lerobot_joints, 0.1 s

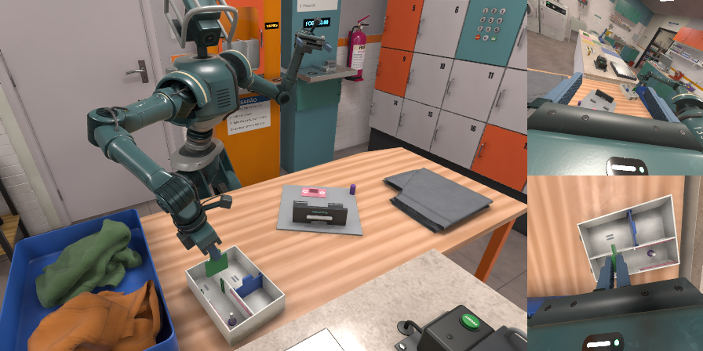R joints 52 98 -68 75 -62 73 -81, 335 -617 985, 19 26 -95, 80 -60 0, 6. L joints 42 42 16 115 -70 81 -3, 412 237 1337, 41 -91 -7, -89 -41 21, 110. Torso joints 452. Base. Camera 634 -1120 1536, -28 82 -50, 95 31 -2
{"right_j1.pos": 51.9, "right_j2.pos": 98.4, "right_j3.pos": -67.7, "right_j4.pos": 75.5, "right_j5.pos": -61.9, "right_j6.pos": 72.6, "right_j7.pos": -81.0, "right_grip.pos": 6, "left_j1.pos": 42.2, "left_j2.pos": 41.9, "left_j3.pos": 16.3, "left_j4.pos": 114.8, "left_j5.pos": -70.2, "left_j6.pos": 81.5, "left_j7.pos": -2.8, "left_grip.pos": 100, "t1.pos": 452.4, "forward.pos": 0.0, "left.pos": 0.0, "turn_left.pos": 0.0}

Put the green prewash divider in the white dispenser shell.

{"right_j1.pos": 51.3, "right_j2.pos": 97.2, "right_j3.pos": -68.4, "right_j4.pos": 70.7, "right_j5.pos": -61.2, "right_j6.pos": 73.5, "right_j7.pos": -86.9, "right_grip.pos": 0, "left_j1.pos": 42.1, "left_j2.pos": 41.9, "left_j3.pos": 16.4, "left_j4.pos": 114.8, "left_j5.pos": -70.2, "left_j6.pos": 81.5, "left_j7.pos": -2.8, "left_grip.pos": 100, "t1.pos": 452.5, "forward.pos": 0.0, "left.pos": 0.2, "turn_left.pos": 0.0}
